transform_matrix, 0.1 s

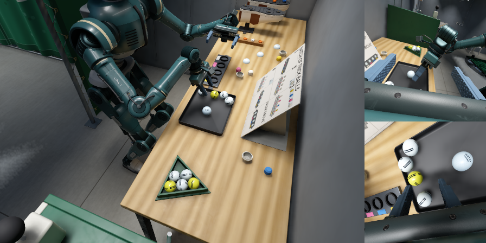R 483 -25 96, 36 21 -91, -12 -96 -27, 51. L 480 130 249, 0 -100 -7, -100 -1 3, 110. Base. Camera 690 -840 794, -25 61 -75, 92 38 0
right matrix: 0.924 -0.119 0.365 0.483 -0.206 -0.956 0.211 -0.025 0.323 -0.270 -0.907 0.096; gripper: 0.051
left matrix: 0.031 -1.000 0.005 0.480 -0.070 -0.007 -0.998 0.130 0.997 0.030 -0.070 0.249; gripper: 0.110
base: 0.000 0.000 0.000

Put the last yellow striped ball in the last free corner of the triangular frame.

right matrix: 0.917 -0.134 0.376 0.485 -0.224 -0.952 0.207 0.008 0.330 -0.274 -0.903 0.086
left matrix: 0.031 -1.000 0.005 0.480 -0.070 -0.007 -0.998 0.130 0.997 0.031 -0.070 0.249
